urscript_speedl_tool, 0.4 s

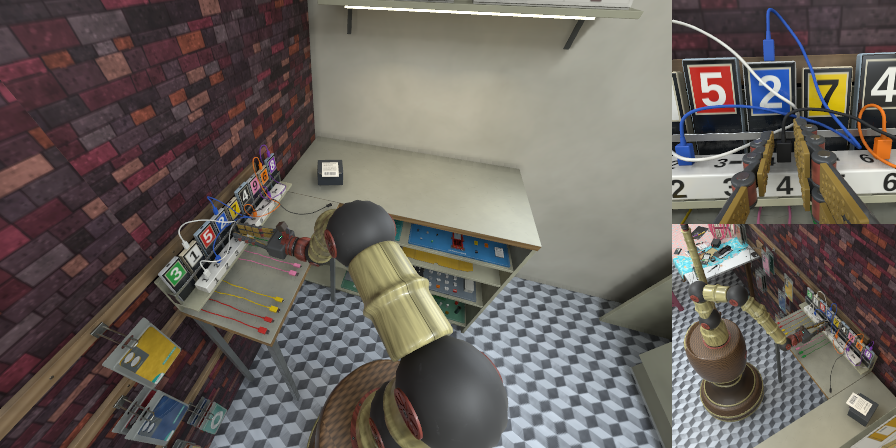R -316 650 593, -95 2 32, 32 -1 95, 22. Base. Camera 763, 0 72 70, 100 0 0

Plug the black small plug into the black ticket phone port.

speedl(in_tool([0.020, 0.065, -0.122, 0.14, -0.25, -0.06]), a=5)
rq_move(213)
set_base([0.000, 0.000, 0.000])
